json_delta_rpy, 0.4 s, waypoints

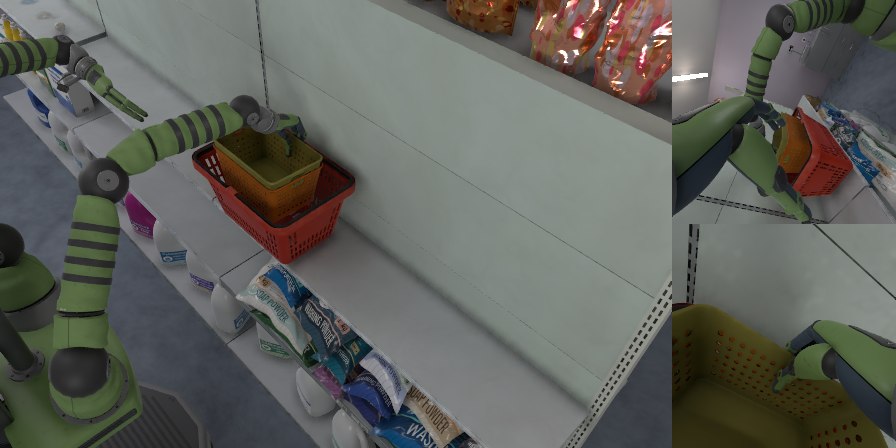R 808 -26 607, 15 -1 -99, 99 2 15, 1, tips 15 33 146, 24 50 144, 6 50 145. L 535 306 700, 53 -41 -74, 22 91 -35, 118, tips 15 28 141, 23 -110 144, 6 -110 144. Camera 28 -1091 1658, 46 52 -72, 74 -67 -1

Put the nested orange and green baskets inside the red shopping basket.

{"right": {"position": {"x": -1.6, "y": 0.2, "z": -90.5}, "rotation": {"roll": -0.1, "pitch": 0.4, "yaw": 0.0}, "grip": 0.00, "thumb": {"thumb_x": 1.5, "thumb_y": 16.3, "thumb_z": -2.1}, "index": {"index_x": -2.9, "index_y": -11.5, "index_z": -5.3}, "middle": {"middle_x": -0.9, "middle_y": -7.4, "middle_z": -3.6}}, "left": {"position": {"x": -0.2, "y": 0.1, "z": 0.1}, "rotation": {"roll": 0.1, "pitch": 0.0, "yaw": 0.0}, "thumb": {"thumb_x": 0.4, "thumb_y": 0.6, "thumb_z": -0.6}, "index": {"index_x": 0.0, "index_y": 0.1, "index_z": 0.0}, "middle": {"middle_x": 0.0, "middle_y": -0.2, "middle_z": 0.0}}}
